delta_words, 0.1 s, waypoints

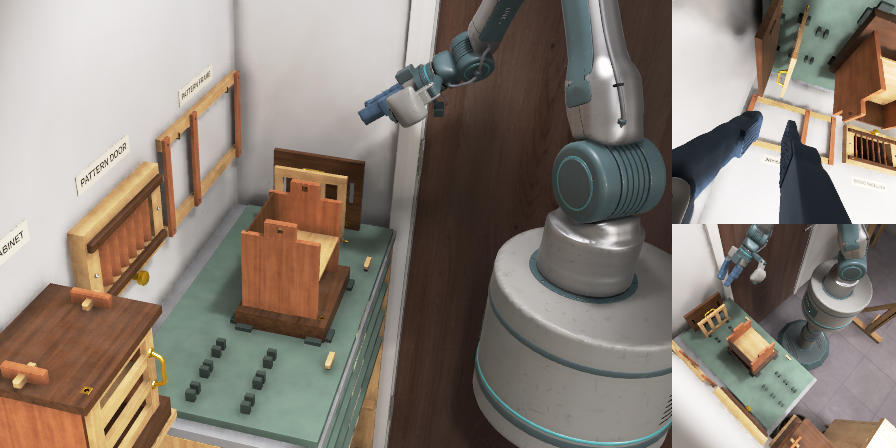R 95 619 1460, -77 61 19, -24 -1 -97, 28. Base. Camera 967, 2 52 85, 100 -5 0

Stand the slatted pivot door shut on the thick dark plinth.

R right 1 down 30 B500500500
